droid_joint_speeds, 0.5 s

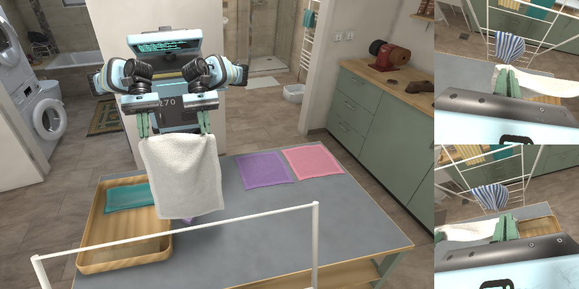R joints 128 10 -85 53 -112 74 -135, 717 -97 492, 77 -1 -64, 0 -100 1, 3. L joints 124 10 -80 56 62 -76 45, 716 89 474, 76 0 -65, -1 -100 -1, 5. Torso joints 482. Base. Camera 1372 27 910, -79 12 -60, 18 98 -4

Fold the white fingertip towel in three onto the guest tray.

[0.00, 0.00, 0.00, 0.00, 0.00, 0.00, 0.00, 1.00, 0.00, 0.00, 0.00, 0.00, 0.00, 0.00, 0.00, 0.94, 0.000, 0.000, -0.150, -0.005]
